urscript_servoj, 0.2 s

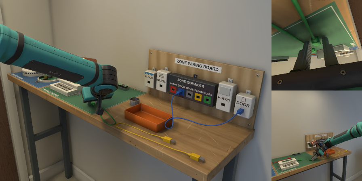R joints 21 -3 120 56 59 -101, 662 -62 18, 48 58 -66, -77 63 0, 23. Camera -162 -640 447, 85 39 -36, 43 -91 1
servoj([0.3688, -0.0443, 2.0864, 0.9796, 1.0346, -1.7596])
rq_move(201)

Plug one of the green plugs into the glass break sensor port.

servoj([0.3679, -0.0430, 2.0864, 0.9794, 1.0341, -1.7589])
rq_move(254)
